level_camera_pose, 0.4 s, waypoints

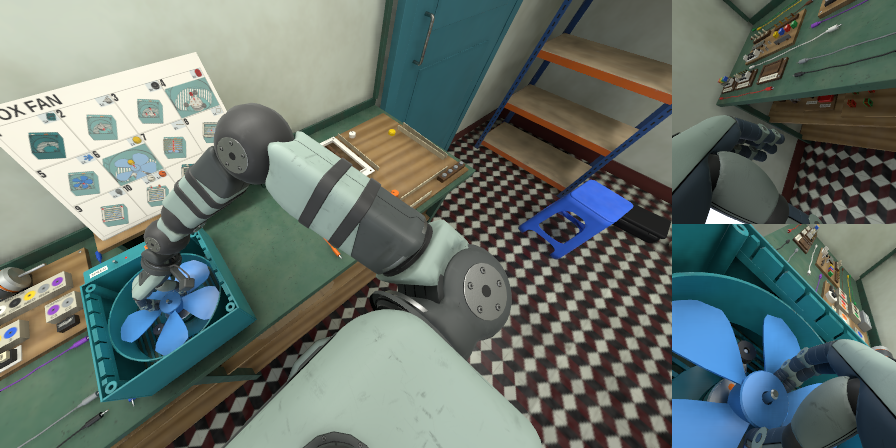R -390 550 144, 2 100 -9, -88 -2 -47, 42, tips 11 10 104, 19 67 105, 6 63 106, -8 37 47. L -491 470 -402, 0 100 0, 100 0 6, 81, tips 13 10 103, 18 -89 104, 3 -89 105, -11 -90 102. Base. Head -43 57. Camera 639, 0 84 54, 100 0 0
R402638286502600491412498453042t500500500i500500500m500500500r500500500 L377618149500600500600500506081t500500500i500500500m500500500r500500500 B500500500 E500500

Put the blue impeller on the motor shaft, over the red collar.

R404624287502600492411498454052t501495500i500507500m500508499r500499503 L377618150
